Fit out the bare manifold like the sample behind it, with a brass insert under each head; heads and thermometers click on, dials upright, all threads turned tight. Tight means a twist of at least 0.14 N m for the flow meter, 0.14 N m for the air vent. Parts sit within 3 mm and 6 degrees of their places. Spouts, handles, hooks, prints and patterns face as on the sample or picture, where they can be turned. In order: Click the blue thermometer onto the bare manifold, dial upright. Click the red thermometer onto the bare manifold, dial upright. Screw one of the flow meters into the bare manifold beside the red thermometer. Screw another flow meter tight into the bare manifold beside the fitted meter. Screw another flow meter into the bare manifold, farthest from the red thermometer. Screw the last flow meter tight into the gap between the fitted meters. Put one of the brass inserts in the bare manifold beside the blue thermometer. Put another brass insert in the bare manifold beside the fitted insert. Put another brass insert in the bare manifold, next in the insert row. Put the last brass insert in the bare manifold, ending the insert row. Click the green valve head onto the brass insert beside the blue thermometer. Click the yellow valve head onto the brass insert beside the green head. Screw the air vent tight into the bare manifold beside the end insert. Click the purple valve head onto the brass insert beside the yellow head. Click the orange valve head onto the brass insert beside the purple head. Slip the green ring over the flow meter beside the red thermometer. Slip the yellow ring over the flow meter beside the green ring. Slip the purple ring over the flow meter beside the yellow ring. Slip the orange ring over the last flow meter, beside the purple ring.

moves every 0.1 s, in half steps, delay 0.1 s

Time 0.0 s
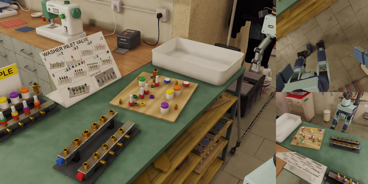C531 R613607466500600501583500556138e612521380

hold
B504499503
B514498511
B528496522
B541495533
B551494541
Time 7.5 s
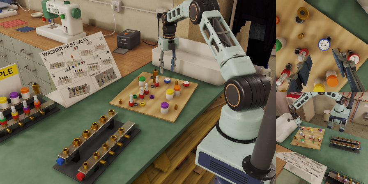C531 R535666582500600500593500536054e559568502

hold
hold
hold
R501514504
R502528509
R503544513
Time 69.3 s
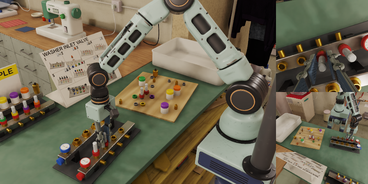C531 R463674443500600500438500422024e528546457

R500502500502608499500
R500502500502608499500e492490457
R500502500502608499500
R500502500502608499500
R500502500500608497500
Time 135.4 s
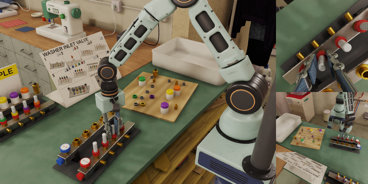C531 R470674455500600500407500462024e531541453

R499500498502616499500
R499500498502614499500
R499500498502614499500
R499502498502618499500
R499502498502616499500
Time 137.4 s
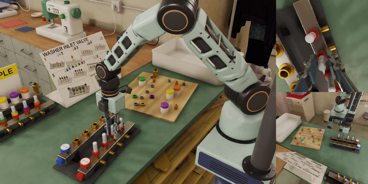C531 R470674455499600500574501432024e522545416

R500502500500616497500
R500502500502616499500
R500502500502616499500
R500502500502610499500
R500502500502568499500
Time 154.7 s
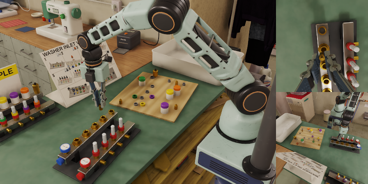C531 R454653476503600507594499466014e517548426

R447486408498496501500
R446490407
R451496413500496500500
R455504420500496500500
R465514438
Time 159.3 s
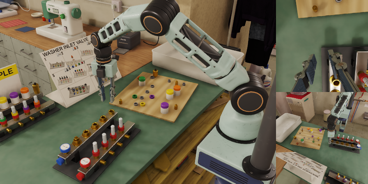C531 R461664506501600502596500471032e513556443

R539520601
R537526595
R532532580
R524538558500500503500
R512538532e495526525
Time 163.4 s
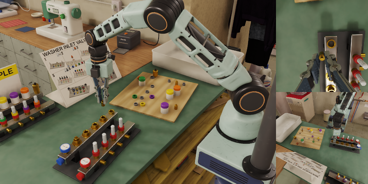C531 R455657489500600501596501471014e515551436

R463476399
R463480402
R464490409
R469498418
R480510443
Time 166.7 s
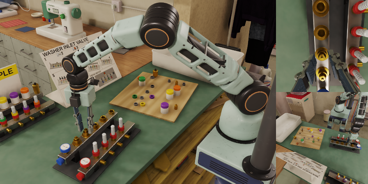C531 R443667455500600500596500471032e511556419

R508456509
R522452526
R542464548
R559480571
R569496583
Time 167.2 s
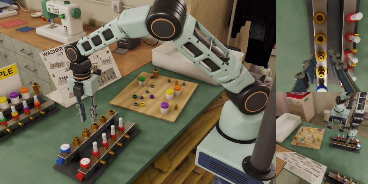C531 R447657460500600501596500471032e516550421

R573504588
R573506585
R573508585
R572508583
R572510586e510496539
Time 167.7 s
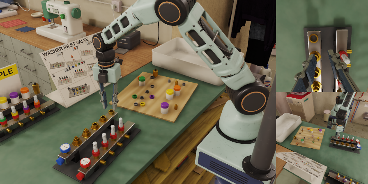C531 R469658486500600500596500471032e523543434

R570510585e508500540
R572510583e509500545
R570508585e509502547
R572508586e509504550
R573510585e509508553
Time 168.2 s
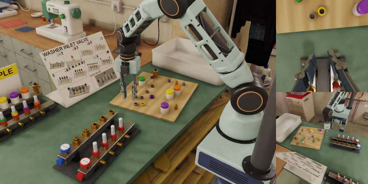C531 R487661507500600500596500471032e526543444

R573510585500500500500
R572508586
R572508586
R572510586
R572510586
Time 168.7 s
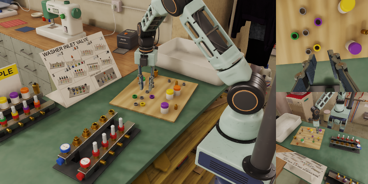C531 R508663533500600500596500471032e530547463

R572508586
R573508585
R570510585
R572510586
R572510586e525542563
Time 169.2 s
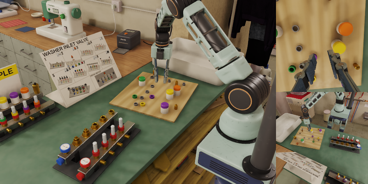C531 R526665554500600500596500471032e535553478

R570512585
R566518580
R563524573
R550528558
R530532535
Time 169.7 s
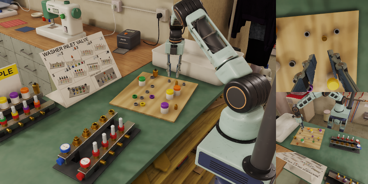C531 R545670576501600500596499471032e544567495

R512524516
R502510506
hold
R500500500
hold
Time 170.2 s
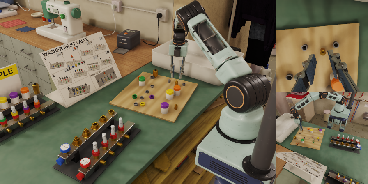C531 R549675581500600500596500471032e547572500

R502504499
R502514499
R502522499
R503528500
R503528500
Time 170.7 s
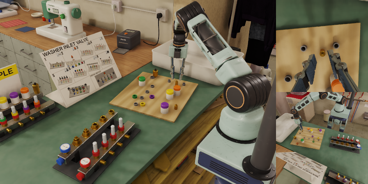C531 R549677581500600500596500471032e546573500

R500524500
R500514500
R500506500
hold
hold
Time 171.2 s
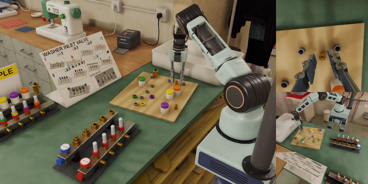C531 R550682581500600500596500471032e546575501

hold
R500498500500500500468
hold
hold
hold
hold
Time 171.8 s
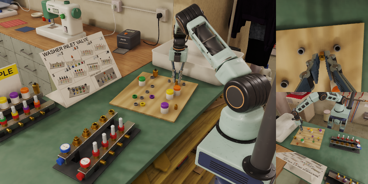C531 R550682581500600500596500471015e546575501

hold
R500490500
R500472500
R491456489
R476450473
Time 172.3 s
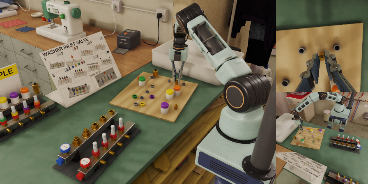C531 R550680581500600501596500471015e547574501

R457452453
R441462435e462450443
R431470423e456452437
R428478420e464456436
R429482418e469458437
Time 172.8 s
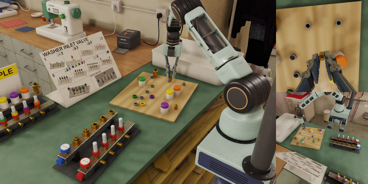C531 R537669567500600501596500471015e539560487

R429484418e472464437
R428482420e475468437
R427482418e478470437
R429482418e480472440
R427482418e482476439
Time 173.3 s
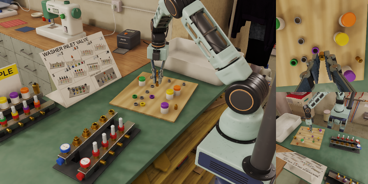C531 R517664545500600501596500471015e532550469

R428484420
R427484418
R428482420
R429484418
R428484420
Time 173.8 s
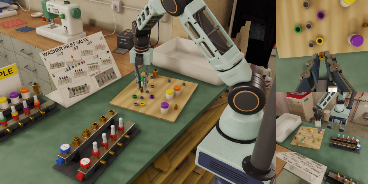C531 R497659522500600501596500471015e528544453

R428484420
R428482420
R428482420
R427484418
R427484418e484506453
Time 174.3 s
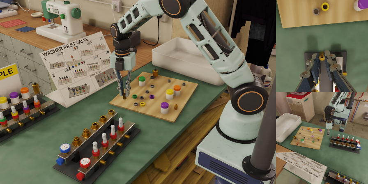C531 R478654500500600501596500471015e526542439

R427484418
R428486420
R431492423
R434502427
R449512444
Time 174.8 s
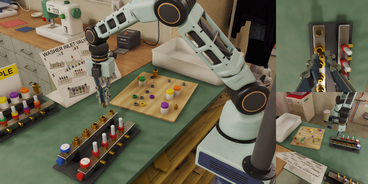C531 R458651478500600500596500471015e521545428

R467520462
R486518483
R496510495
hold
R500500500
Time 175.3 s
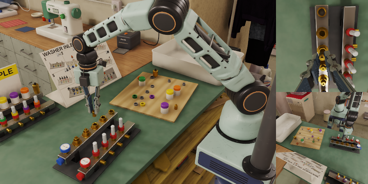C531 R450654469500600500596500471015e517548425

hold
R499508498
R499524496
R499536493
R498536494
R500532497500502500500
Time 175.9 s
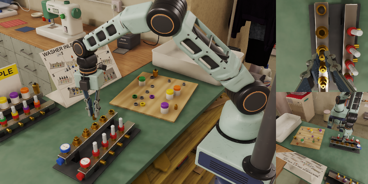C531 R450659468500600500596500471015e516550425

R502526499
R500520500
R500518500
R500514500
R500506500
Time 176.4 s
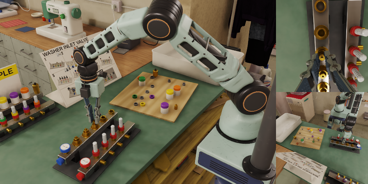C531 R450666467500600500596500471015e513553425

hold
hold
R500500500500500500517
hold
hold
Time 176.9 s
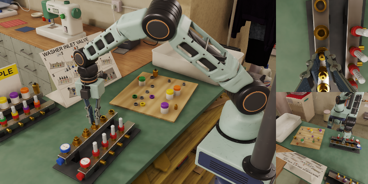C531 R450667467500600500596500471018e513553425

hold
R500490500
R500474500
R510460505
R526456515
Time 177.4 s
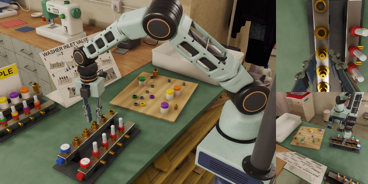C531 R450664467500600500596500471032e514552425

R548464528500502500500
R571480542e536466508
R586494550500502500500
R588502550500502500500
R590506552500504500500
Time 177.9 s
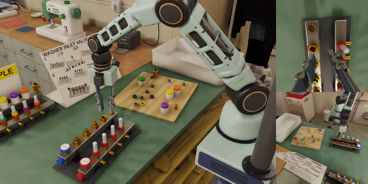C531 R467657477499600500595501469032e525541429

R590508552
R590510552500502497500
R590510552500502497500
R588508550500504500500
R590508552
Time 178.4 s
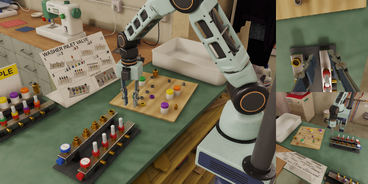C531 R489659490500600500594500467032e532536435

R590510552500502497500
R590510552500502497500
R590510552
R591510553500504500500e515500532
R588510553
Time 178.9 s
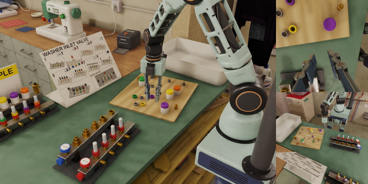C531 R514662505500600500594500465032e539534444

R588514550502504499500
R584518549
R573524542500502500500
R554528532500502500500
R533530519500502497500
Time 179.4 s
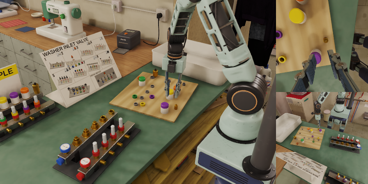C531 R537666518499600500593501462032e543535455

R515522508
R504510502
hold
R500500500
hold
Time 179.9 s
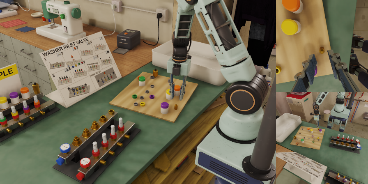C531 R542671521500600500592500461032e542538460

R500508500
R500520500
R500534500
R500544500
R499544498
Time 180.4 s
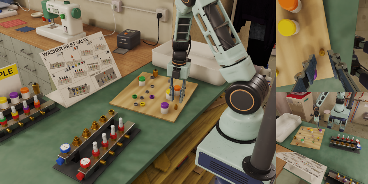C531 R542676521500600500592500461032e541540462

R500534500
R500520500501500502500
R502508499
hold
hold
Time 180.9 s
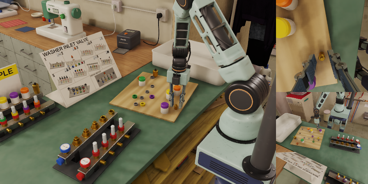C531 R542683521500600500592500461032e539543467

hold
hold
R498500501500500500468
hold
R500500500
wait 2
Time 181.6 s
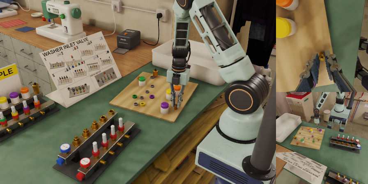C531 R542683521500600500592500461015e539543467

hold
R500496500
R500482500
R499462498
R495444497
